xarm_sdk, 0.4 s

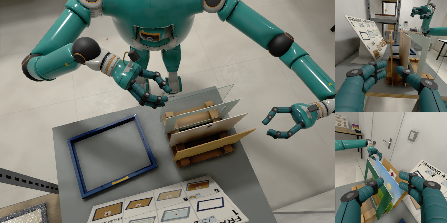R 544 18 302, 43 85 -31, 89 -33 32, 30, tips 0 -24 145, 12 24 146, -12 23 146. L 604 370 155, 24 -95 -19, -97 -24 1, 19, tips 0 19 146, 12 -18 146, -12 -18 146. Camera 852 1 858, -42 4 -91, 6 100 2
right.set_servo_cartesian([544.1, 18.4, 301.7, 134.2, -63.9, 112.1])
right.set_gripper_position(205)
right.move_thumb(0.0, -24.1, 145.2)
right.move_index(11.5, 23.6, 146.1)
right.move_middle(-11.5, 23.2, 146.1)
left.set_servo_cartesian([603.9, 369.6, 155.4, 176.1, -79.1, -72.1])
left.set_gripper_position(129)
left.move_thumb(0.0, 18.7, 145.7)
left.move_index(11.5, -17.5, 146.4)
left.move_middle(-11.5, -17.5, 146.4)

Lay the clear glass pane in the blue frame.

right.set_servo_cartesian([524.7, 56.3, 291.2, 162.5, -56.9, 96.4])
right.set_gripper_position(206)
right.move_thumb(0.0, -23.5, 145.1)
right.move_index(11.5, 24.0, 146.2)
right.move_middle(-11.5, 23.5, 146.2)
left.set_servo_cartesian([603.8, 369.8, 155.4, 176.1, -79.1, -72.1])
left.set_gripper_position(127)
left.move_index(11.5, -17.1, 146.5)
left.move_middle(-11.5, -17.1, 146.5)
